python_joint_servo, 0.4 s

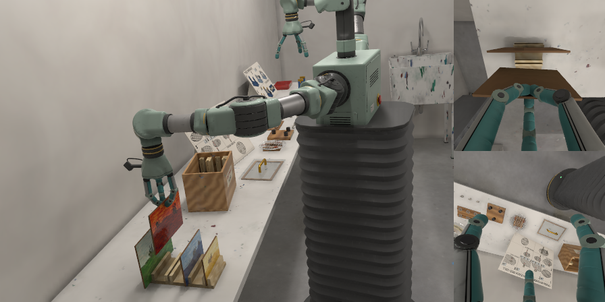R joints -9 127 24 97 -91 118 70, 371 -425 489, 0 0 -100, 0 100 0, 142, tips 0 -82 147, 71 41 147, -71 41 147. L joints 119 78 -121 71 -118 107 -92, 408 644 246, 1 0 -100, 66 -75 1, 0, tips 0 7 145, 6 -1 145, -9 -6 147. Torso joints 477. Base. Camera -354 1520 786, 48 -81 -34, -87 -47 -13
right.servo_j([-0.149, 2.223, 0.419, 1.697, -1.596, 2.066, 1.226])
right.gripper.move(0.142)
right.move_thumb(0.000, -0.082, 0.147)
right.move_index(0.071, 0.041, 0.147)
right.move_middle(-0.071, 0.041, 0.147)
left.servo_j([2.069, 1.369, -2.114, 1.235, -2.056, 1.874, -1.613])
left.gripper.move(0.000)
left.move_thumb(0.000, 0.007, 0.145)
left.move_index(0.006, -0.001, 0.145)
left.move_middle(-0.009, -0.006, 0.147)
torso.move(0.477)
base.move(0.000, 0.000, 0.000)

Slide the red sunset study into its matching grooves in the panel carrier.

left.servo_j([2.232, 1.325, -2.130, 1.180, -2.184, 2.111, -1.757])
left.gripper.move(0.021)
left.move_thumb(0.000, -0.012, 0.133)
left.move_index(-0.019, 0.011, 0.124)
left.move_middle(0.018, 0.010, 0.125)
